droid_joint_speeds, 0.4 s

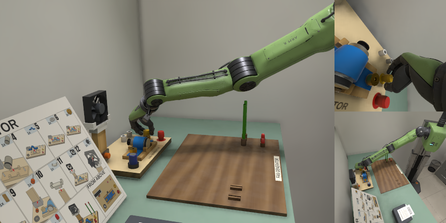R joints 24 52 46 -74 37, 354 -738 52, -49 -16 -86, 31 -95 0, 27, tips 15 26 124, 24 68 125, 6 67 125, -10 40 66. Torso joints 756. Base. Camera 998 148 428, -62 -74 -27, -76 65 -3

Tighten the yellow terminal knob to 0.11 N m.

[0.06, -0.01, -0.07, -0.01, 0.03, 0.83, 0.000, 0.009, 0.000, 0.000, -0.014, 0.000, 0.000, -0.009, 0.000, 0.000, 0.000, 0.000, 0.000, 0.000, 0.000, 0.000]
